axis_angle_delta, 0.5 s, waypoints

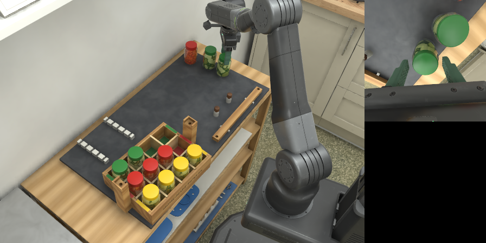R 455 -447 108, 0 0 -100, 48 -88 0, 64. Base. Camera 158 679 1056, 25 -59 -77, -91 -42 3

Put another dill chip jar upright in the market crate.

position: 0.0 0.0 -0.4; rotation: 0.09 -0.77 0.63 0.2; gripper: 2.2
base: 0.0 0.0 0.0
